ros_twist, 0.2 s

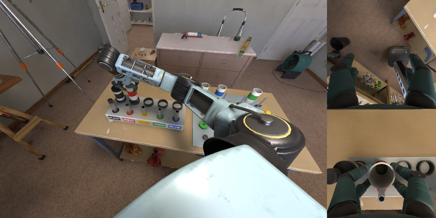R 609 -167 180, 26 -27 -93, -71 -71 1, 33, tips 19 -24 130, 19 25 131, -19 26 131, -19 -26 131. L 442 362 323, 0 0 -100, 0 -100 0, 112, tips 19 66 131, 19 -66 131, -19 -66 131, -19 66 131. Base. Head -35 52. Camera 115 -42 590, 50 -36 -79, -58 -81 0

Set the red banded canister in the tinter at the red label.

right_twist: {linear: {x: -0.002, y: -0.007, z: 0.000}, angular: {x: 0.00, y: 0.00, z: 0.00}}
right_gripper: {position: 0.019}
right_thumb: {thumb_x: 0.000, thumb_y: 0.000, thumb_z: 0.000}
right_index: {index_x: 0.000, index_y: 0.000, index_z: 0.000}
right_middle: {middle_x: 0.000, middle_y: 0.000, middle_z: 0.000}
right_ring: {ring_x: 0.000, ring_y: 0.000, ring_z: 0.000}
left_twist: {linear: {x: 0.000, y: 0.000, z: 0.000}, angular: {x: 0.00, y: 0.00, z: 0.00}}
left_gripper: {position: 0.112}
left_thumb: {thumb_x: 0.000, thumb_y: 0.000, thumb_z: 0.000}
left_index: {index_x: 0.000, index_y: 0.000, index_z: 0.000}
left_middle: {middle_x: 0.000, middle_y: 0.000, middle_z: 0.000}
left_ring: {ring_x: 0.000, ring_y: 0.000, ring_z: 0.000}
cmd_vel: {linear: {x: 0.000, y: 0.000}, angular: {z: 0.00}}
head: {pan: 0.00, tilt: 0.00}
